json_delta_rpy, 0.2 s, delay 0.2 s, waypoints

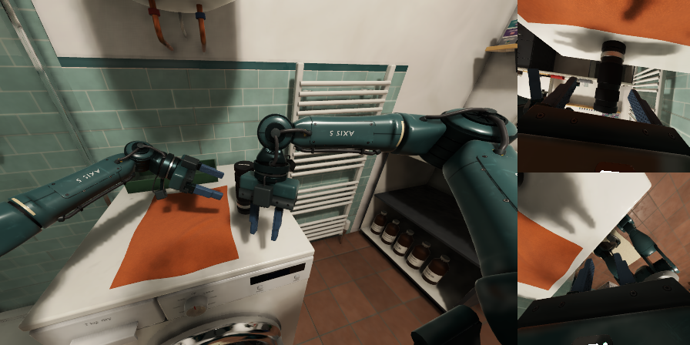R 368 -123 99, -17 14 -97, -64 -77 0, 37. L 561 -49 116, -12 -87 -49, 98 -17 6, 94. Base. Camera 116 -28 386, 84 -27 -47, -31 -95 0

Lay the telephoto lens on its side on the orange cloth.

{"right": {"position": {"x": 0.3, "y": 12.3, "z": -1.0}, "rotation": {"roll": 0.7, "pitch": 0.7, "yaw": -3.0}}, "left": {"position": {"x": 18.0, "y": -17.8, "z": -12.0}, "rotation": {"roll": -3.5, "pitch": 4.1, "yaw": 6.2}}, "base": {"forward": 0.1, "left": 0.7, "turn_left": 0.0}}
